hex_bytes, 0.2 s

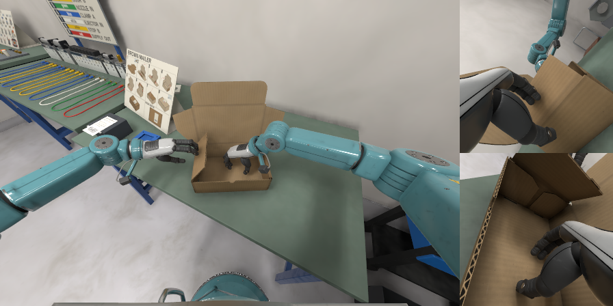R 27 484 348, 0 100 0, -90 0 43, 49, tips 16 12 125, 21 74 125, 4 78 125. L -142 401 339, 60 74 30, -77 64 -4, 55, tips 15 -11 124, 21 -81 125, 4 -82 125. Base. Head 0 49. Camera 1302, 0 75 66, 100 0 0

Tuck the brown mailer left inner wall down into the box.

8008008008008008007C480080080080080080080080080084C7A58EC80080080069F800800800800800800800800800800800800800800
